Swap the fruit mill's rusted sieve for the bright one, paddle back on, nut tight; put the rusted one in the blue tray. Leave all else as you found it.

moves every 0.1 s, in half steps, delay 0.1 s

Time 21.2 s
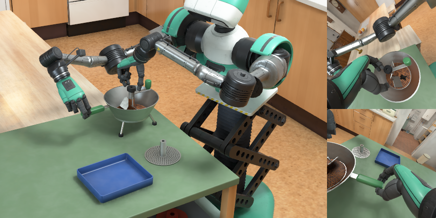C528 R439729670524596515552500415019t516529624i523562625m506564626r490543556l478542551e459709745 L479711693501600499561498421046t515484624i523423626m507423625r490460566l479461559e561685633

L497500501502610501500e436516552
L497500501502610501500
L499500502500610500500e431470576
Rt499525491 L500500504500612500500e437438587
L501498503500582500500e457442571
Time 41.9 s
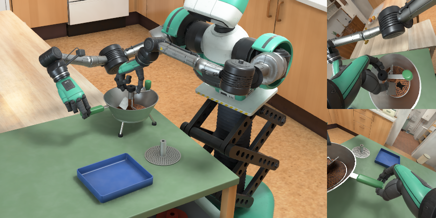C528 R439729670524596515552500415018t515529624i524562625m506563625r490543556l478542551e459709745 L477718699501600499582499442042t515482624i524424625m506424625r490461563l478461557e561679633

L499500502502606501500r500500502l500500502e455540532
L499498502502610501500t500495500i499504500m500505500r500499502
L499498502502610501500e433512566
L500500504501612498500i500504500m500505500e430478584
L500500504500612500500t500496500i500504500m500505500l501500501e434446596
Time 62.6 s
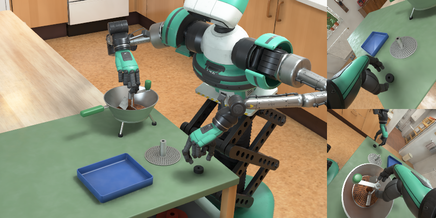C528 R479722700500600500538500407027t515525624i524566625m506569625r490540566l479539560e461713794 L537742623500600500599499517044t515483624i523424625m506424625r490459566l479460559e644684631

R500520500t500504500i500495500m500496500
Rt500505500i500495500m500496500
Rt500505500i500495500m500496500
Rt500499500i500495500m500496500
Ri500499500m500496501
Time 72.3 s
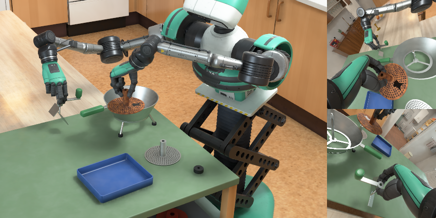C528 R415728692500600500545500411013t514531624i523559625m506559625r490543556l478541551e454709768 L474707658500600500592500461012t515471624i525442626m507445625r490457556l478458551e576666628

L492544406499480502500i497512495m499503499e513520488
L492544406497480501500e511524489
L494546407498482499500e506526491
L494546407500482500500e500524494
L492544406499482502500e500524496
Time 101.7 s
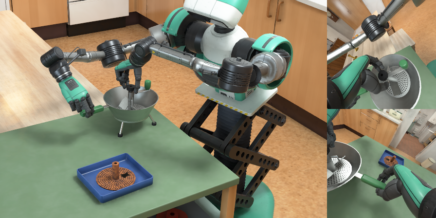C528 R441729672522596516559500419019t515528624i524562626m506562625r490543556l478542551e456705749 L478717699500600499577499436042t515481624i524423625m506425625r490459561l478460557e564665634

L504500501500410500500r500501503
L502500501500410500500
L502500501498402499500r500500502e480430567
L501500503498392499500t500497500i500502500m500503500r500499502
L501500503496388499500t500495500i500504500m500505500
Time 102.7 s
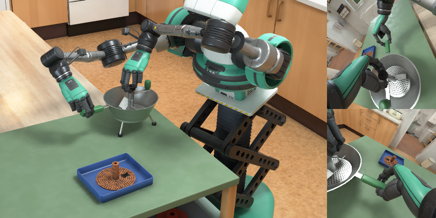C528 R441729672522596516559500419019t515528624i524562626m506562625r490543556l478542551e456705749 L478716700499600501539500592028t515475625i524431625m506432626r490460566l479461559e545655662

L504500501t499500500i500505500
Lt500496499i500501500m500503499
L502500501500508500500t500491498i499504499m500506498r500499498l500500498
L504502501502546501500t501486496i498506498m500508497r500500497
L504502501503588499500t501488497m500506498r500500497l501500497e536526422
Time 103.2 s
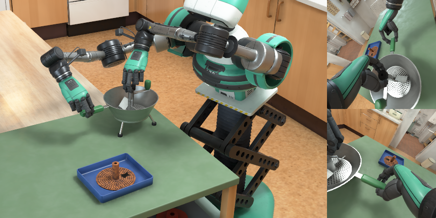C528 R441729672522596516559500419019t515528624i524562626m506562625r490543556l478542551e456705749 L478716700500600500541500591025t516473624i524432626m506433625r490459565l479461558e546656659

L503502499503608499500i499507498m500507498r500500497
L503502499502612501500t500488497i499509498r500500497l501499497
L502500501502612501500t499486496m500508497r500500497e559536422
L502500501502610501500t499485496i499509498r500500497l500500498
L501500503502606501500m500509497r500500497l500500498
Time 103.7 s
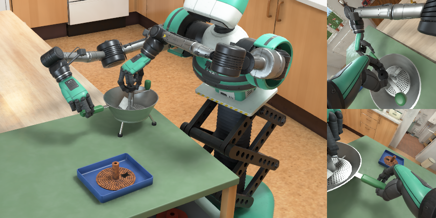C528 R441729672522596516559500419019t515528624i524562626m506562625r490543556l478542551e456705749 L478717700501600499599499515024t516472624i524432625m506433625r490460560l479460554e560667637

L500500500502602501500l500500498e524552467
L499500502502598501500
L499500502502596501500t502485496r499499499l500499499
L499500502503600499500
L497500501503606499500e456544530
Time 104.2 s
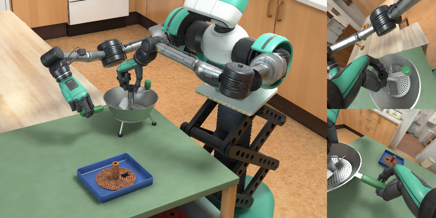C528 R441729672522596516559500419019t515528624i524562626m506562625r490543556l478542551e456705749 L478717699500600499571499430024t515472624i524433625m506434625r490459557l479460552e559682634

L497498503502610501500r500499499l500499499
Rt500520494m500493498 L499498504502612501500e433514566
L499500504502612501500t500491498i499504499m500504499e431482580
L499498504499610502500t500499500i500501500m500500499r500501501l500501501
L499498504499568502500t499500500i500499500m500499500
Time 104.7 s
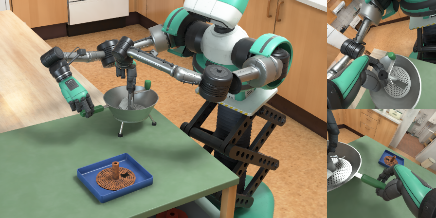C528 R441729672522596516559500419019t515528624i524562626m506562626r490543556l478542551e456705749 L477717700500600500476500403025t516473625i524433625m506434625r490458556l478458551e542683652

L499498502498482499500t499501500i500498500m500498500
L501498496498416499500t498500500i500497500m500497501e555498423
L504498495498392499500t499501499i500497500m500496500
L505500498498388499500t500507499i500493500m500492500r500500502l501500502e577476421
L503500499500388500500i500495500r500500504l501501504
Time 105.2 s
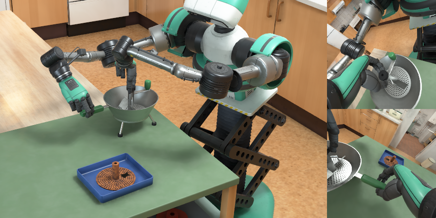C528 R441729672522596516559500419019t514528624i524562626m506562626r490543556l478542551e456705749 L477717700500600499517499401032t515476625i524429625m506430625r490460558l478460552e554681639

L503498499499390502500t500505500r500501504l500501503
L504498500499398502500r500500506e548422483
L504500500499404502500r500500504l500500502
L503500499499406502500r500499503
L502500501499408502500t500499500
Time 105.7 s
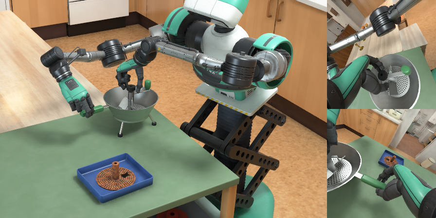C528 R441729672522596516559500419019t514528624i524562626m506562626r490543556l478542551e456705749 L478717700501600500591499458043t515482624i524425625m506425625r490460565l478461556e564662636

L502498501497404501500r500500501l501500502
L501498503498396499500i500501500l501500502
L501498503498390499500t500495500i500505500m500505500
L499498502497388501500
L499498502496388500500t500495500i500505500m500505500e428526568
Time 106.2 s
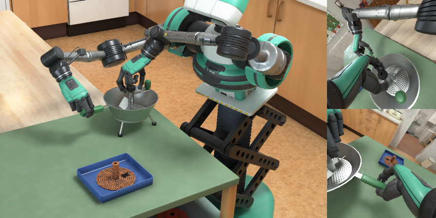C528 R441729672522596516559500419019t514528624i524562626m506562626r490543556l478542551e456705749 L478717700501600501587499550037t515479624i524428625m506427625r490460566l479461559e555649652

L499498502496388499500t500496500i500505500m500505500e421564557
L502500501498418499500t500496500i500505500m500505500
L501500503496464499500t500496500i499500500m500505500
Lt500496500m501500500
Lt500499500i499502500m500501500
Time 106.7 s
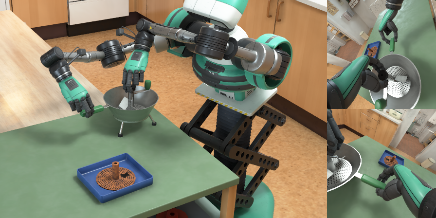C528 R441729672522596516559500419019t514528624i524562626m506562626r490543556l478542551e456705749 L478717700500600500535500593027t515474624i524431626m506433626r490460566l479461559e544657662

Lt501494498i499508498m500505498r500500499
L502500501502528501500t501488497i499511498m500508497r500500497l500500497
L503502499503572499500t501484495i499512497m500509496
L503500499503602499500r500500497
L502500501502612501500r500500497l501499498e558518415
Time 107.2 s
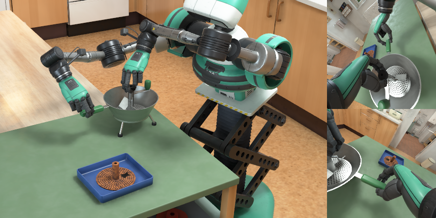C528 R441729672522596516559500419019t514528624i524562626m506562626r490543556l478542551e456705749 L478717700501600500565499576024t515472624i524432626m506434625r490460563l479460556e550659651

L502500501502612501500r500500497l501499498
L502500501502612501500r500500497l500499498e558540426
L502500501502608501500r500500497l500500498
L502500501502602501500
L499498502502600501500r500499498l500499498
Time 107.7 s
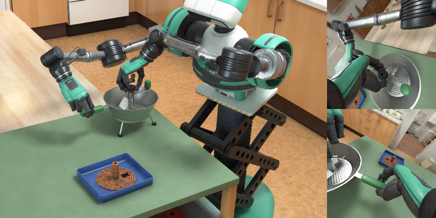C528 R441729672522596516559500419019t514528624i524562626m506562626r490543556l478542551e456705749 L478717699501600499599499484024t515472624i524432626m506434625r490460559l479459553e562669634

L499498502502598501500
L499498502504598501500e481558503
L499498502502602501500t502485496r499499499l500500499
L499498502502608501500
L499498502502612501500
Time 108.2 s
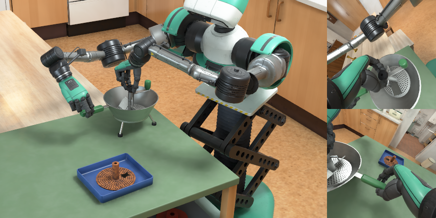C528 R441729672522596516559500419019t514528624i524562626m506562626r490543556l478542551e456705749 L477717699500600499546499411024t514472624i524433626m506434625r490459557l478458551e555685638

L499498504502612501500t502488497i499507498m500506498r500499499e429496575
L499498504500612500500t500496499i500502499m500502499r501500500e429472590
L499498504499596502500t499500500i500499500m500499500
L499496502499518502500t499501500i500499500m500498500r500501501
L501496498498436499500t499501500i500498500m500497500e541498441
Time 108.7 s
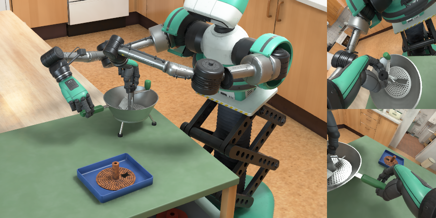C528 R441729672522596516559500419019t514528624i524562626m506562626r490543556l478542551e456705749 L477717701500600501462500408028t515476624i525432625m506434625r491459557l478459551e541683654

L505498493496396499500t499500499i500497500m500497500
L504500495498388499500t500505499i500493500m500494500r500500501l500500501
L503500499499386502500t501506500m500493500r500500503l500501503e576468429
L503500499499388502500i499496500r500501504
L504500500500396500500m500497501l501502505
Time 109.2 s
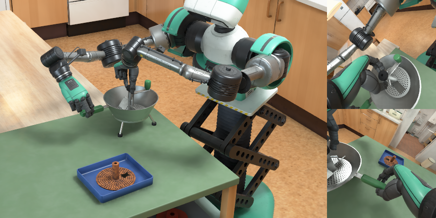C528 R441729672522596516559500419019t514528624i524562626m506562626r490543556l478542551e456705749 L477717700501600499549499413039t515480624i525426625m506426625r490459559l478459553e559677635

L504500500500404500500r500499504l500500503e536420495
L503500499499406502500r500500504l500500503
L504498501499408502500r500499503l500500502
L504500501499406502500r500500502
L502500501497398501500e473432562
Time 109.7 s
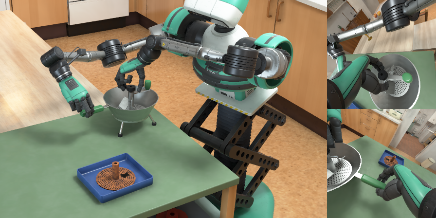C528 R441729672522596516559500419019t514528624i524561626m506562626r490543556l478542551e456705749 L478717700501600500599499484042t515482624i524425625m506424626r490459565l478460558e564657639

L499500502498392499500t500496500i500504500m500505500l501501502
L499498502498388499500i500505500m500506500
Rt501521494m499493497 L499498502496388500500t500496500i500505500m500506500e434504575
L501498503496388499500t500496500i500505500m500506500e424548560
L501500503498402499500i500505500m500506500e433554555
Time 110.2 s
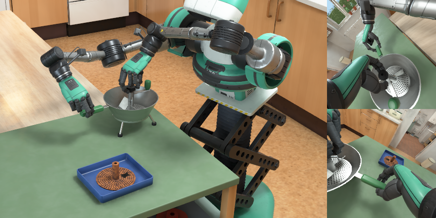C528 R441729672522596516559500419019t514528624i524561626m506562626r490543556l478542551e456705749 L478717700500600501565500576033t515478624i524430626m506431626r490459566l479461560e549654657

L502500501496444499500t500497501i500501500m500506500
Lt500496500m500500499
Lt500495500
L502500501501500498500t500497500m500499499
Lt500495499i499505499m500505499l500500499
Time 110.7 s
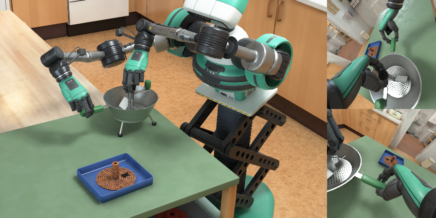C528 R441729672522596516559500419019t514528624i524562626m506562626r490543556l478542551e456705749 L478717700500600500535500594027t516473625i524430626m506433625r490459566l479461560e544657662

Lt500489497i499509498m500509498r500500497l500500498
Lt501483495i499511497m500511497l501500497
L502500501500502500500t501488497i499508498m500507498r500500497
L502500501500534500500r500500497l501499497
L501502503502578501500t500489497e533514434
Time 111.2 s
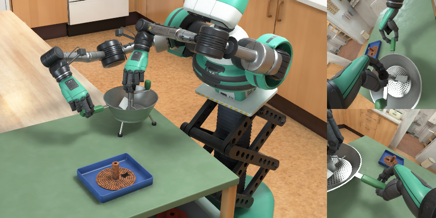C528 R441729672522596516559500419019t514528624i524562626m506562626r490543556l478542551e456705749 L478717700501600500538500592024t516472624i524432625m507435625r490459562l480461557e545657659

L502502501502604501500t500487496r500500497l500500498
L502502501502610501500t501486496i499509498m499508497r499500497l500500498
L501502503502612501500t501484496i499510498m499509497l500500498
L501500503502612501500r500499497l500499498
L501500503502608501500t501484495r500499498l500499498
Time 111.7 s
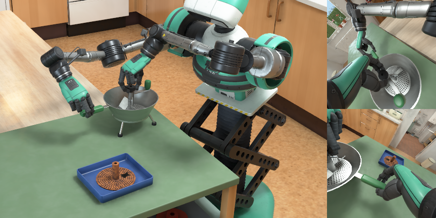C528 R441729672522596516559500419019t514528625i524561626m506562626r490543556l478542551e456705749 L478717699501600499598499521023t515472624i524432626m506435625r490460558l479460553e559666638

L499502502502602501500i499511497
L499500502502598501500e513554477
L499500502503598499500i499510497r500499499l500499499
L499500502503598499500
L499500502503604499500e462546524
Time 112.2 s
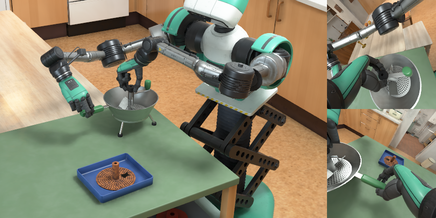C528 R441729672522596516559500419019t514528625i524562626m506562626r490543556l478542551e456705749 L477717699500600499575499433023t515472624i524433625m505436625r490458556l478459551e560681634

L499500502503608499500
L499498502502612501500e435518560
L499500502502612501500t501488497i499506499m500506498r500499500e431490576
L499498502499612502500t500496499i500502499m500502499r500499500e431474591
L499498502499590502500t500501500i500499500m500499500r500501500
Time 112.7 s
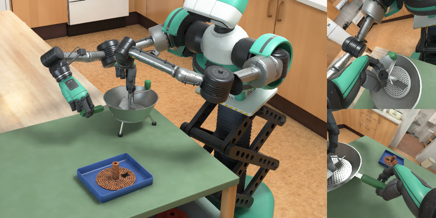C528 R441729672522596516559500419019t514528625i524562626m506562626r490543556l478542551e456705749 L477717700500600500482500402024t515472624i524432626m505436625r490457556l478459551e543683651

L500498500500510500500i500499500m500498500r500501500
L501498498498430499500t499501500i500498500m500498500e543502435
L504498495498394499500t499501500i500497500m500497500
L504500495498386499500t500506500i500494500m500492500r500500502l500501501e577484415
L503500499500386500500t501508500i500494500m500491500r500501504l500501503
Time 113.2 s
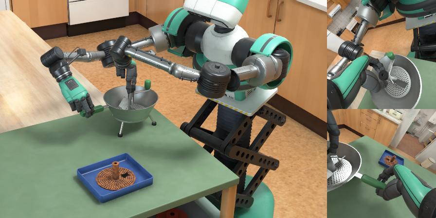C528 R441729672522596516559500419019t514528625i524562626m506562626r490543556l478542551e456705749 L477717700501600499511499401030t514476624i524429625m505432625r490458556l478459551e552682640

L504500500501390503500t501506500i500497500r500501503l501503504e569444450
L504498500501396503500t501502500i500499500m501498500r500501506l501501505
L504498500499402502500
L504500501499406502500r500500504l500500502
L503500503499408502500l500500502
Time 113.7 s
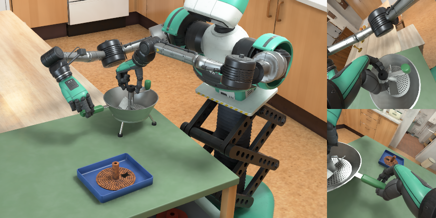C528 R441729672522596516559500419019t514528625i524562626m506562626r490543556l478542551e456705749 L478717699501600499588499453042t515482624i524425625m506425626r491460563l479461557e564663635

L503498503499406502500r499500502
L502498501499398502500l500500502
L502498501497392501500t500495500i500505500m500505500
L501500503498390499500r500500501
L499500504498388499500t500495500i500505500m500506500e431512571
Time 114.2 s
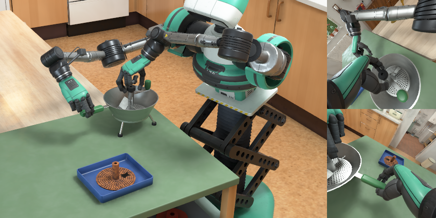C528 R441729672522596516559500419019t514528625i524562626m506562626r490543556l478542551e456705749 L478717700500600501590499544037t515479624i524427625m506427626r490460566l478461559e556650650

L499498504496388499500t500496500i500505500m500506500e420558561
L501498503496406499500t500496500i500505500m500506500
L502500501498450499500t500496500i500502500m500506500
L502500501498486499500t500496500i499500500m500500499
L502500501t500495499i499504499m500503498r500500499
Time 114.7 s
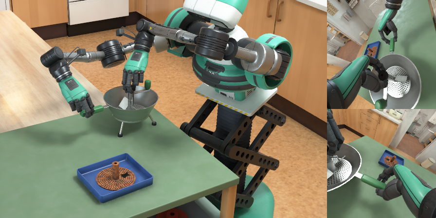C528 R441729672522596516559500420019t514528625i524562626m506562626r490543556l478542551e456705749 L478717700500600500535500594026t515474625i524432626m507434626r490460566l478461559e544658661

Lt501489497i499507498m499506497r500500497l501499498
L502500501500518500500t501484495i499511497m499510497
L502502501500560500500r500500497l501499497
L502502501503596499500t501484495r500500497
L502500501503610499500l500500498
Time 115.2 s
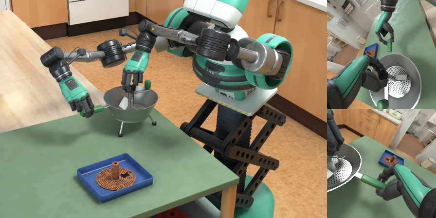C528 R441729672522596516559500419019t514528625i524562626m506562626r490543556l478542551e456705749 L478717700500600500561500579023t515472624i524432625m506435625r490460563l479460557e549659652

L502500501502612501500t501485496r500500497l500500498e559524418
L501500503502612501500i499511497l500500498
L501500503502608501500
L501500503502604501500r500499497l500499498e536552452
L501500503502600501500
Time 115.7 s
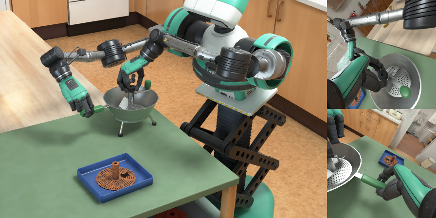C528 R441729672522596516559500419019t514528625i524562626m506562626r490543556l478542551e456705749 L478717699501600499599499489023t515472624i524432625m506435625r490460560l479460554e562669635

L501500503504598500500
L499500502504596500500r500499498l500499498
L499500502503600499500
L499498502500608500500e448546538
L499498502502612501500r500498499
